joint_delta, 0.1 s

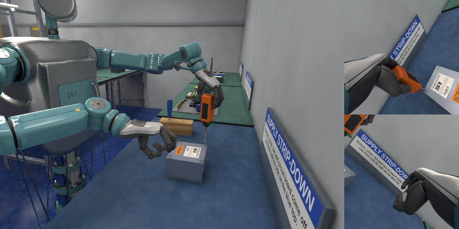R joints 62 54 -73 119 6 -60 76, 561 -205 198, 50 4 -86, 86 7 50, 9, tips 17 30 106, 18 64 108, 6 43 74. L joints 86 20 -66 68 60 -72 23, 641 97 269, 0 0 -100, -93 37 0, 35, tips 14 -20 124, 20 -69 125, 3 -70 125. Torso joints 373. Base. Camera 713 -690 500, -25 91 -33, 96 27 2

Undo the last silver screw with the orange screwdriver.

R501499500498501501499501t500500500i500500500m500500500 L494501497499498505500485t508449476i500533485m502519493
